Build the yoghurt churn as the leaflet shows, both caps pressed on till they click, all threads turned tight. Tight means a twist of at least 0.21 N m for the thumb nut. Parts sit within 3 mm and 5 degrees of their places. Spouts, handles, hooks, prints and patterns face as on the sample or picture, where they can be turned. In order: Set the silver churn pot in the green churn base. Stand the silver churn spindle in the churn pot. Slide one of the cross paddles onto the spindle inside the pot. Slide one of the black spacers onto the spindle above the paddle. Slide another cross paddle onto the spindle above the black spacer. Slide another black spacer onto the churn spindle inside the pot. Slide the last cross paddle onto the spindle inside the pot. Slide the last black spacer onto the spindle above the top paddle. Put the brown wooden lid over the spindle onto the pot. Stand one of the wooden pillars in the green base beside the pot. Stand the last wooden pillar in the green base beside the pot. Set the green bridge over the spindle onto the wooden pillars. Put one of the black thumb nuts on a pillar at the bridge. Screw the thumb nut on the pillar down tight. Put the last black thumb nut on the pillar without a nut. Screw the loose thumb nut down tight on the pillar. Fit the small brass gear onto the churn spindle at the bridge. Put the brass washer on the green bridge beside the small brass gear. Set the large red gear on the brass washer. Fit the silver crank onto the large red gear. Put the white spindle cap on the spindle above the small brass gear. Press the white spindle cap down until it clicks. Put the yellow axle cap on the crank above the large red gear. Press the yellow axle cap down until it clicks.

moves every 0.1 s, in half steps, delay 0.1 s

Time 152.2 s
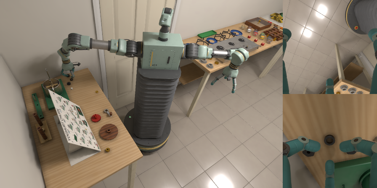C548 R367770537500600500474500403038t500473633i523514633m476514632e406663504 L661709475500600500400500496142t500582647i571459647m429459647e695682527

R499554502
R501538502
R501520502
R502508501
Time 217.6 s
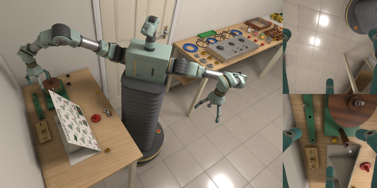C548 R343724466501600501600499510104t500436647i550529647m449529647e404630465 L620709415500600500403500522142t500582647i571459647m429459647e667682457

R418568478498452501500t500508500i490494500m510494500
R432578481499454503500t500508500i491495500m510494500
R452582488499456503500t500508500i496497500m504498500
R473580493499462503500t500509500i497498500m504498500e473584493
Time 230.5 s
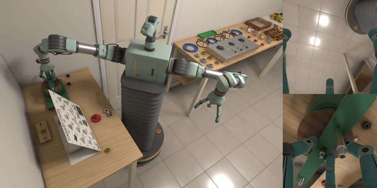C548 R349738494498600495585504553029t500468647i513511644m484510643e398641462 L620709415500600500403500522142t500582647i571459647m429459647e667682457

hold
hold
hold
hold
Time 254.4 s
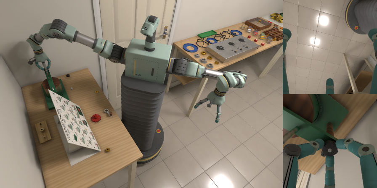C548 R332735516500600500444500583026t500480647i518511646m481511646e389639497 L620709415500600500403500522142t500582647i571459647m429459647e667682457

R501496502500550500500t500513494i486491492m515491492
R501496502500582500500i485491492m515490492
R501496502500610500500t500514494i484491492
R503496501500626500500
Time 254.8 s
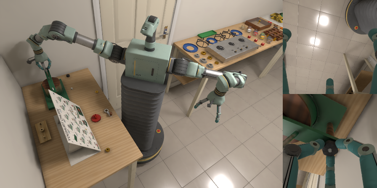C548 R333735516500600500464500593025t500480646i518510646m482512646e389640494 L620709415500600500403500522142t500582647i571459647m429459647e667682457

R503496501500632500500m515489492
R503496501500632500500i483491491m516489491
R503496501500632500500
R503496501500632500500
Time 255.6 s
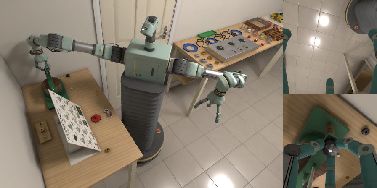C548 R332735516500600501585500553025t500480646i518510646m483512646e387651480 L620709415500600500403500522142t500582647i571459647m429459647e667682457

hold
hold
Rt500512494i484493492m513490493
Rt500505498i493497497m505496497
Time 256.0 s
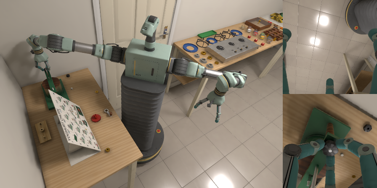C548 R332734516500600500588500548026t500480647i519510646m482512646e387651480 L620709415500600500403500522142t500582647i571459647m429459647e667682457

Rt500499500i501500500m499500500
Rt500498500i501501500m498501500
Rt500497500i502501500m497501500
Rt500496500i503502500m497502500
Rt500495500i503502500m497501500
Ri503502500
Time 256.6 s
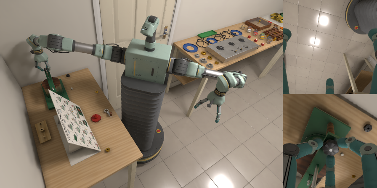C548 R332734516500600500587500549033t500476647i522512647m479513646e387651480 L620709415500600500403500522142t500582647i571459647m429459647e667682457

Ri501501500m498500500
hold
hold
R502498503500486500500
R502498503500466500500
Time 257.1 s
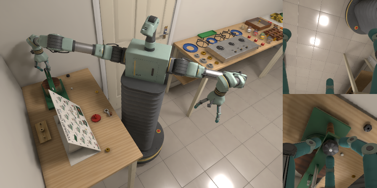C548 R332734516500600500587500549038t500473647i524513647m477514646e387651480 L620709415500600500403500522142t500582647i571459647m429459647e667682457

R501498502500432500500
R501496502500402500500
R501496502500380500500
R503496501500370500500
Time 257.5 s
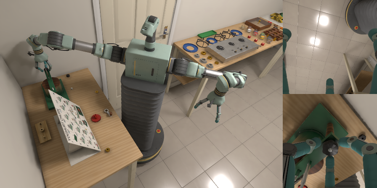C548 R332734516500600500563500578038t500473647i524513647m477514646e388648482 L620709415500600500403500522142t500582647i571459647m429459647e667682457

R503498501500368500500
R503498501500368500500
R501498502500368500500
R501496502500370500500
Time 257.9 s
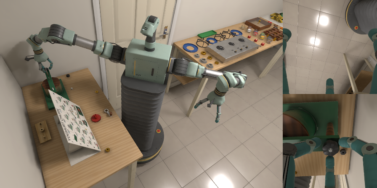C548 R333735516500600500494500600038t500473647i524513647m477514646e389642489 L620709415500600500403500522142t500582647i571459647m429459647e667682457

R501496502500402500500
R501496502500442500500
hold
hold
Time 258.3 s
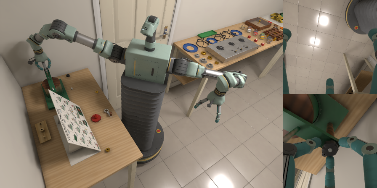C548 R333734516500600500445500583038t500473647i524513647m477514646e389639496 L620709415500600500403500522142t500582647i571459647m429459647e667682457

hold
Rt500503500i497499500m501499500
Rt500505500i495498500m503498500
Rt500505500
Rt500505500i495497500m503498500
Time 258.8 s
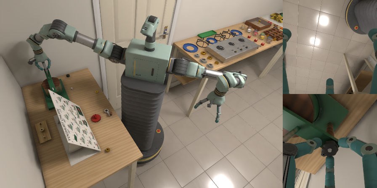C548 R332734516500600500444500583035t500475647i522513647m478513646e389639496 L620709415500600500403500522142t500582647i571459647m429459647e667682457

Rt500505500i496497500m503498500
Rt500501500i495497500m504498500
Rt500503499i496498498m503498499
Rt500508496i490494494m509495495
Rt500514494i484490491m515491492
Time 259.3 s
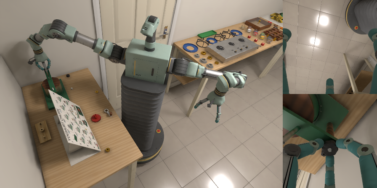C548 R332734516500600500444500583028t500479647i518511647m480511647e389639496 L620709415500600500403500522142t500582647i571459647m429459647e667682457

Rt500515493i482489490m517490491
Rt500511495i487492493m512493494
R504496502500514500500t500510496i488493494m511494495
R504496502500534500500
R504496502500568500500
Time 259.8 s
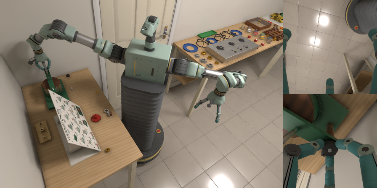C548 R332734516500600500445500584026t500480646i517511646m481511646e389639496 L620709415500600500403500522142t500582647i571459647m429459647e667682457

R501498502500598500500
R501498502500620500500t500510495i486493493m511492494
R503498501500630500500t500512494i484492492m513491493
R503498501501632502500
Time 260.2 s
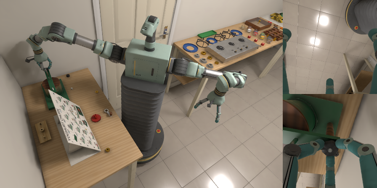C548 R332735516501600500488500599026t500480646i518510646m482512646e389642491 L620709415500600500403500522142t500582647i571459647m429459647e667682457

R503498501501632502500t500512495
R503496501500632500500t500513494i482491490m514490492
R503496501498630501500m514489492
R503496501498598501500
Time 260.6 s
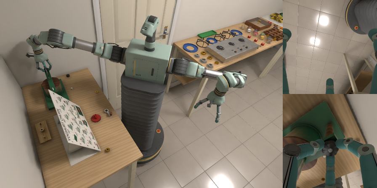C548 R332735516500600501558500581025t500480646i518510646m482512645e388647484 L620709415500600500403500522142t500582647i571459647m429459647e667682457

R503496501500558500500
hold
hold
hold
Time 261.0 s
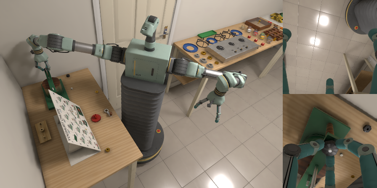C548 R332735516500600500587500549025t500480646i518510646m482511645e387651480 L620709415500600500403500522142t500582647i571459647m429459647e667682457

Rt500511495i484492492m512491494
Rt500505498i493497497m505496498
Rt500499500i501500500m499500500
Rt500498500i501501500m498501500
Rt500497500i502501500m497501500
Rt500497500i502502500m497502500
Rm498501500
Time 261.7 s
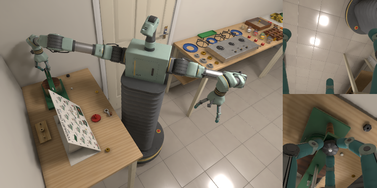C548 R332734516500600500588500548030t500478646i521511647m480512646e387651480 L620709415500600500403500522142t500582647i571459647m429459647e667682457

Rm500500499
Rt500498500i501501500m501500500
R502498503500486500500m499500501
R502498503500466500500t500498500
R502498503500432500500m498500501
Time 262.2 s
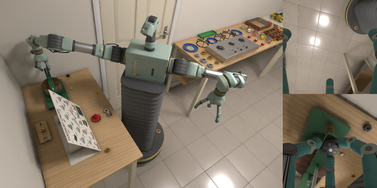C548 R333734516500600500587500549035t500474646i522513647m479513646e387651480 L620709415500600500403500522142t500582647i571459647m429459647e667682457

R503498501498402501500e504474523
R503498501498380501500
R503496501498370501500
R501496502500368500500
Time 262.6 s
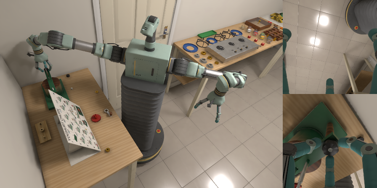C548 R333735516500600500556500583037t500473646i523513647m477513647e388647484 L620709415500600500403500522142t500582647i571459647m429459647e667682457

R501496502500368500500
R501498502500368500500i501500500
R501496502500370500500
R501496502500402500500
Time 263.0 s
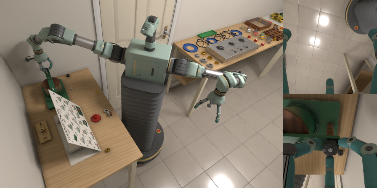C548 R333735516500600500485500599037t500473646i523513647m477513647e389642491 L620709415500600500403500522142t500582647i571459647m429459647e667682457

R501496502500442500500
R501498502
hold
hold
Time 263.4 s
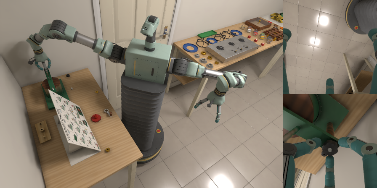C548 R333734516500600500444500583037t500473646i524513647m477513647e389639496 L620709415500600500403500522142t500582647i571459647m429459647e667682457

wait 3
R502498503
hold
hold
Rt500505500i495498500m504498500
hold
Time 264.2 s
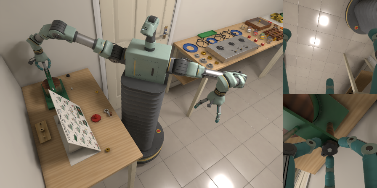C548 R333735516500600500444500583037t500473646i524513647m477513647e389640496 L620709415500600500403500522142t500582647i571459647m429459647e667682457

Ri495498500m504498500
Rt500505500i495497500m504498500
Rt500499500i495497500m501500500
Rt500504498i494496497m506497497
Rt500509496i488493493m513493494
Rt500512495i486492492m514492493
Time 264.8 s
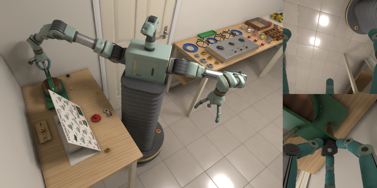C548 R332734516500600500444500583029t500477647i518511648m480511647e389640496 L620709415500600500403500522142t500582647i571459647m429459647e667682457

R504496502500506500500t500510496i488493494m512493494
R504496502500524500500i488493494m512493494
R504496502500550500500m513493494
R503496501500584500500t500510496i487493493
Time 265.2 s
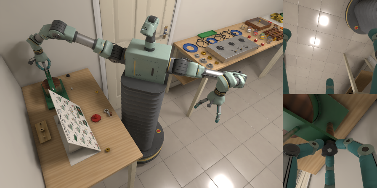C548 R333735516500600500447500585026t500479646i518510646m482511646e389640496 L620709415500600500403500522142t500582647i571459647m429459647e667682457

R503496501501610502500i486493493m512492494
R503496501501626502500m511491494
R503496501501630502500i485493493m512490494
R501496502500632500500
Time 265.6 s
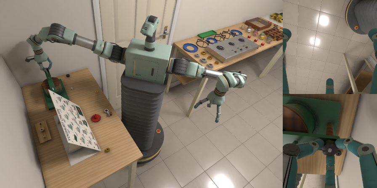C548 R333735516500600500497500600026t500479646i519510646m483511646e389642490 L620709415500600500403500522142t500582647i571459647m429459647e667682457

R501496502498632501500
R501496502498632501500t500511495i484493492m513490493
R503496501500616500500
R503496501500578500500t500512495i483493491
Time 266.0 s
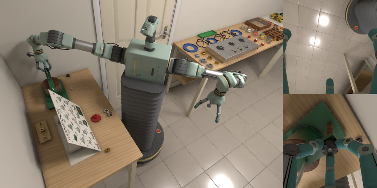C548 R333735516500600500566500575026t500479646i518510646m482511646e388648483 L620709415500600500403500522142t500582647i571459647m429459647e667682457

Rm514489492
Ri483492491
hold
Rt500513494m515489491
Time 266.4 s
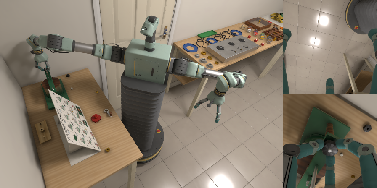C548 R333735516500600500587500549026t500479646i518510646m482511646e387651480 L620709415500600500403500522142t500582647i571459647m429459647e667682457

R501496502500500500500i482492490
hold
Rt500508497i489495495m509493495
R503496501t500501500i498499500m502499500
Rt500499500i501500500m499500500
Rt500497500i502501500m498501500
Rt500496499i503502499m497501499
Rt500497500m497501500
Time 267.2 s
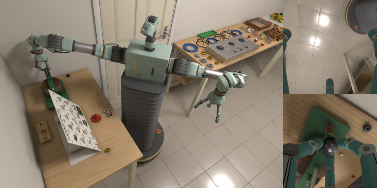C548 R333735516500600500587500549030t500477646i520511647m480512646e387651480 L620709415500600500403500522142t500582647i571459647m429459647e667682457

hold
Ri502501500m498501500
R502498503500494500500t500499500
R502498503500476500500
R502498503500450500500t500499500
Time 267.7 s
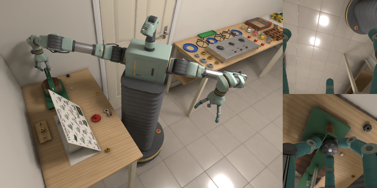C548 R333735516500600500587500549036t500474646i523513646m478513646e387651480 L620709415500600500403500522142t500582647i571459647m429459647e667682457

R501496502500416500500
R501496502500390500500
R501496502500374500500
R501496502500370500500
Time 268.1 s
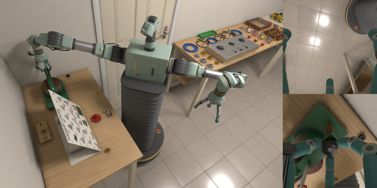C548 R333735516500600500563500578037t500473646i523513646m477513646e388648483 L620709415500600500403500522142t500582647i571459647m429459647e667682457

R501496502500368500500
R501498502500368500500
R503498501498368501500
R503498501498384501500
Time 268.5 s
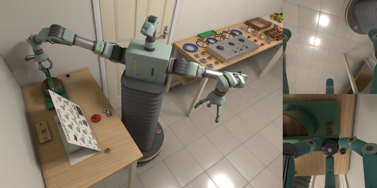C548 R333735516500600500494500600037t500473646i523513646m477513646e389642490 L620709415500600500403500522142t500582647i571459647m429459647e667682457

R503496501500422500500
hold
R501498502500488500500
hold
